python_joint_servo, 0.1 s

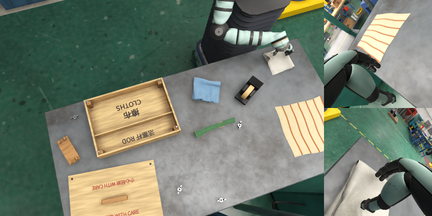R joints 36 27 -49 102 78 -77 1, 382 3 897, 0 1 -100, 18 98 1, 55, tips 13 5 105, 17 73 105, 4 73 105. L joints 42 33 -29 98 69 -101 54, 523 147 983, -10 3 -99, -93 34 10, 60, tips 12 -3 105, 18 -75 105, 3 -75 105. Torso joints 337. Base. Camera 849 -855 2091, -29 10 -95, 31 95 1
right.servo_j([0.634, 0.470, -0.849, 1.786, 1.365, -1.346, 0.023])
right.gripper.move(0.055)
right.move_thumb(0.013, 0.005, 0.105)
right.move_index(0.017, 0.073, 0.105)
right.move_middle(0.004, 0.073, 0.105)
left.servo_j([0.727, 0.568, -0.508, 1.716, 1.209, -1.759, 0.947])
left.gripper.move(0.060)
left.move_thumb(0.012, -0.003, 0.105)
left.move_index(0.018, -0.075, 0.105)
left.move_middle(0.003, -0.075, 0.105)
torso.move(0.337)
base.move(0.000, 0.000, 0.000)

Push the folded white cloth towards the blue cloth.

right.servo_j([0.616, 0.455, -0.836, 1.781, 1.352, -1.355, 0.015])
right.move_middle(0.004, 0.072, 0.105)
left.servo_j([0.725, 0.567, -0.509, 1.714, 1.205, -1.754, 0.941])
left.move_thumb(0.013, -0.003, 0.105)
left.move_index(0.018, -0.076, 0.105)
left.move_middle(0.003, -0.076, 0.105)
torso.move(0.338)
